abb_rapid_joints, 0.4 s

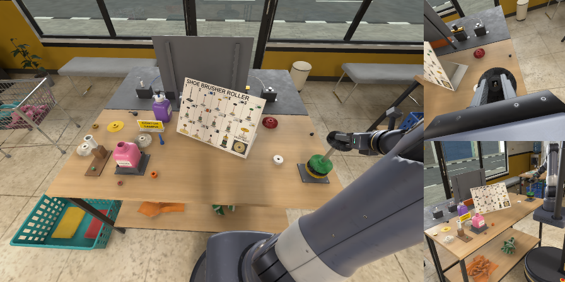R joints 54 24 97 59 48 83, 455 -302 265, 74 7 -67, 10 -100 0, 30. Torso joints 511. Base. Head 2 50. Camera 18 156 733, 65 3 -76, 4 -100 0
MoveAbsJ [54.2,23.7,97.0,59.1,48.5,83.1], vmax, fine, tool0;
g_MoveTo 30.5;
Set_torso [511.3];
Set_base [0.0,0.0,0.0];
Set_head [2.3,49.6];

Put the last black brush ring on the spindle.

MoveAbsJ [54.2,29.6,100.1,66.8,44.3,71.9], vmax, fine, tool0;
g_MoveTo 21.5;
Set_base [0.1,0.0,0.0];
